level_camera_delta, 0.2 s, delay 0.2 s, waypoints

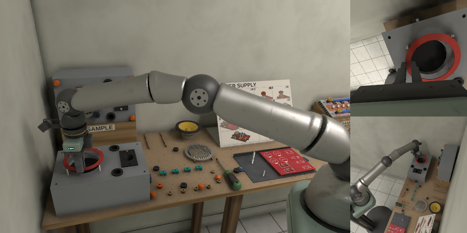R -277 519 658, 0 100 0, -10 0 100, 11. Base. Camera 670, 2 45 89, 100 -4 0

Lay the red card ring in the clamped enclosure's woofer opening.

R500519500501500500498 B500500500
